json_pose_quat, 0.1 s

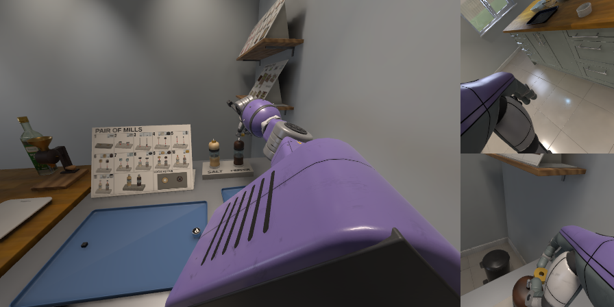R 291 -883 1095, 41 -20 -89, -44 -90 0, 7, tips 18 31 106, 18 63 108, 7 44 67, -10 41 60. L 328 498 1136, 0 0 -100, -100 0 0, 96, tips 15 12 123, 21 -106 124, 4 -106 125, -13 -107 122. Base. Head -73 24. Camera 111 -89 1354, 26 -88 -40, -96 -29 0
{"right": {"position": [0.291, -0.883, 1.095], "rotation": [0.054, 0.947, -0.217, 0.231], "gripper": 0.007, "thumb": [0.018, 0.031, 0.106], "index": [0.018, 0.063, 0.108], "middle": [0.007, 0.044, 0.067], "ring": [-0.010, 0.041, 0.060]}, "left": {"position": [0.328, 0.498, 1.136], "rotation": [0.001, 0.707, -0.707, 0.001], "gripper": 0.096, "thumb": [0.015, 0.012, 0.123], "index": [0.021, -0.106, 0.124], "middle": [0.004, -0.106, 0.125], "ring": [-0.013, -0.107, 0.122]}, "base": [0.000, 0.000, 0.000], "head": [-1.279, 0.411]}

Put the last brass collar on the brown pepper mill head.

{"right": {"position": [0.299, -0.884, 1.095], "rotation": [0.050, 0.949, -0.218, 0.223], "gripper": 0.004, "thumb": [0.018, 0.033, 0.105], "index": [0.018, 0.059, 0.107]}}
